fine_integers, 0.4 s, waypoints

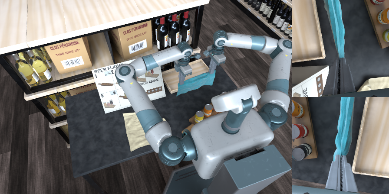R 547 -237 190, 0 1 -100, 100 7 0, 2. L 534 -23 189, 0 0 -100, -100 -7 0, 2. Base. Camera -248 395 1205, 59 -14 -80, -31 -95 -7
54676,-23685,18972,-21396,-22976,-117,181,53369,-2303,18949,22976,-21353,15,211,0,0,0

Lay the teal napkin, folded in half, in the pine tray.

54663,-23650,19068,-21450,-23031,-25,0,53326,-1946,19040,22908,-21450,7,383,516,-4251,4
